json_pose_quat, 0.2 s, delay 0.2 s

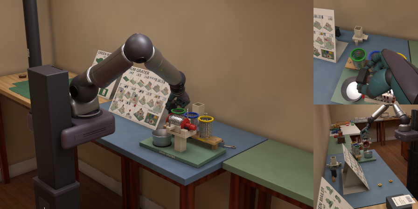R 490 -75 1107, -4 57 -82, 99 -5 -9, 22, tips 15 20 124, 15 69 125, 6 45 63, -10 43 56, -22 42 51. Base. Camera -871 -1382 1759, 66 68 -32, 72 -69 0
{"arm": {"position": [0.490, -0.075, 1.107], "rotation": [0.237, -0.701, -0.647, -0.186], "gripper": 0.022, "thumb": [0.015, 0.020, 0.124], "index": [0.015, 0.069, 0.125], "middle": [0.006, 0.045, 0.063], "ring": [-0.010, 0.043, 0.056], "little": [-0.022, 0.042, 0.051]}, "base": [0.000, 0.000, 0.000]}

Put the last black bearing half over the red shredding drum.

{"arm": {"position": [0.487, -0.175, 1.100], "rotation": [0.326, -0.626, -0.644, -0.296], "gripper": 0.007, "thumb": [0.016, 0.038, 0.120], "index": [0.017, 0.051, 0.120], "middle": [0.006, 0.044, 0.063], "ring": [-0.011, 0.042, 0.056]}}
